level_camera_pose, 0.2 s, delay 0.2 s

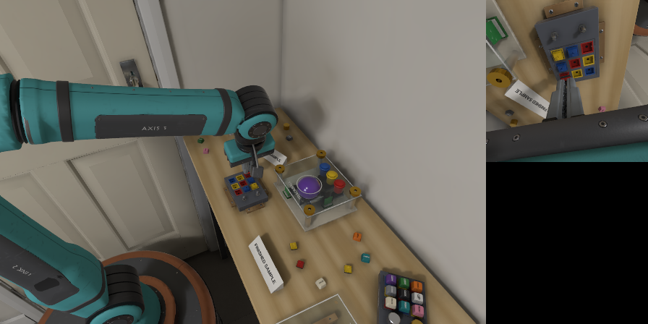R -27 562 545, -10 96 26, -93 1 -38, 3. Camera 632, -5 70 71, 100 7 0
R493641386490596526407501462003

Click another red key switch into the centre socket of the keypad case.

R490643383489596526408500462000
